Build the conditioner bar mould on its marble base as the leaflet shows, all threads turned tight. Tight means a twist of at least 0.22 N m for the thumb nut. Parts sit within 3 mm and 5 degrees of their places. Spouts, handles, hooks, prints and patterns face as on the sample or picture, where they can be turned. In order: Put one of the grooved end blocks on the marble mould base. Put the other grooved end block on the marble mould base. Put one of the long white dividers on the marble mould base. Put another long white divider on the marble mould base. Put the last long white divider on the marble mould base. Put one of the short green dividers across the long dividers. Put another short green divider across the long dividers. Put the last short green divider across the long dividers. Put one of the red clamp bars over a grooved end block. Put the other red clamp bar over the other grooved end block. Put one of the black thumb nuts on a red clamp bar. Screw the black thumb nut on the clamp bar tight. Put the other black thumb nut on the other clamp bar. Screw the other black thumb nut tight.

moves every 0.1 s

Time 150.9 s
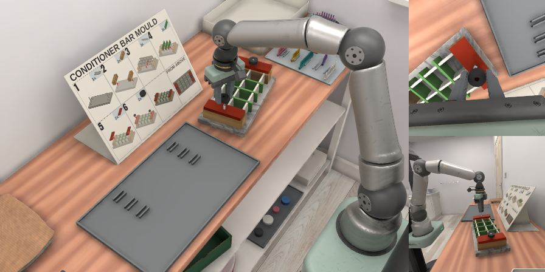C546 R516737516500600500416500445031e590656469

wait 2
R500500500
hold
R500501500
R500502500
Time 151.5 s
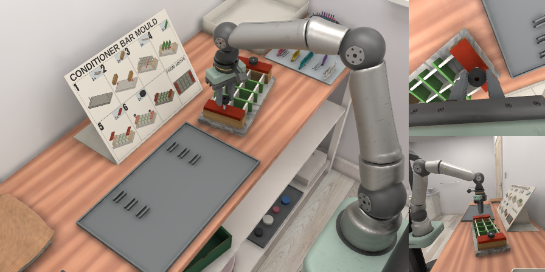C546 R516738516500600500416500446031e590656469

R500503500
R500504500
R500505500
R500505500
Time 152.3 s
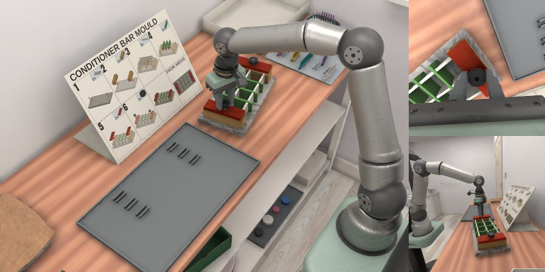C546 R517743516500600500416500446031e590657470

R500505500
hold
hold
R500501501500523500500
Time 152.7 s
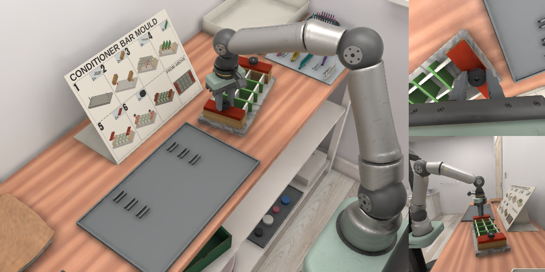C546 R517743516500600500414500450031e589657470

R500501501500546500500
R500501501501553500500
R500501501501554500500
R500501501500554500500
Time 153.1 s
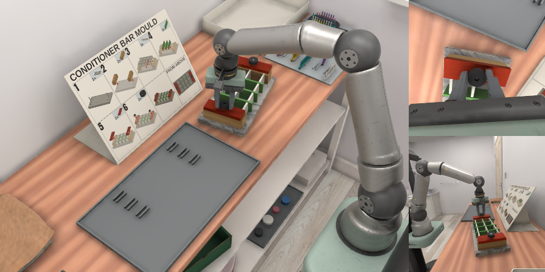C546 R516743516500600500404500527031e587656467

R500501501500554500500
R501501501501555500500
R501501501500554500500
R501501500500554500500
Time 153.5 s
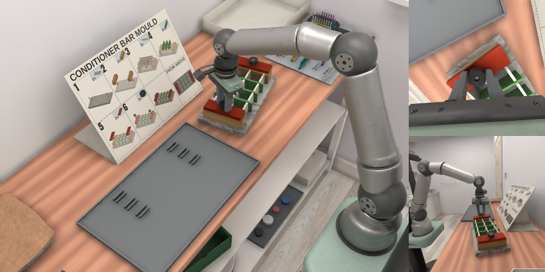C546 R516743516500600500454500589031e584656464

R501501500500554500500
R501501500500554500500
R501501500500554500500
R501501500500554500500
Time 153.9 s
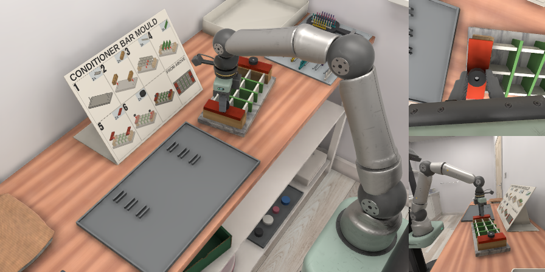C546 R516743516500600500534500594031e582655461

R501501499500554500500
R501501499500555500500
R501501499499555500500
R501501499499554500500
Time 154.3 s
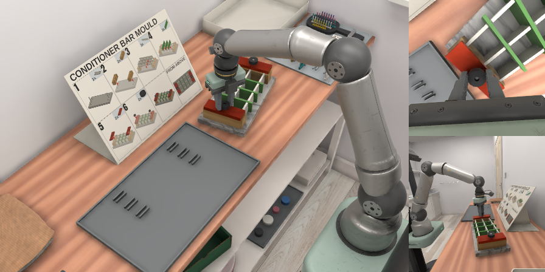C546 R516744516500600500592500538031e579655458

R501501499500554500500
R501501498499554500500
R500501498499554500500
R500501498499554500500
